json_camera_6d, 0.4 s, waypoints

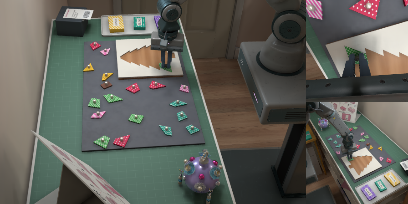R 47 -136 1483, -3 74 67, -100 -8 5, 9. Camera 924, 3 -74 -67
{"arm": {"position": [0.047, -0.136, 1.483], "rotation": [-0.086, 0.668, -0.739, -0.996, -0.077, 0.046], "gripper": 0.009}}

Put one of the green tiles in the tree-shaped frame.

{"arm": {"position": [0.043, -0.137, 1.486], "rotation": [-0.086, 0.669, -0.739, -0.996, -0.077, 0.046], "gripper": 0.006}}
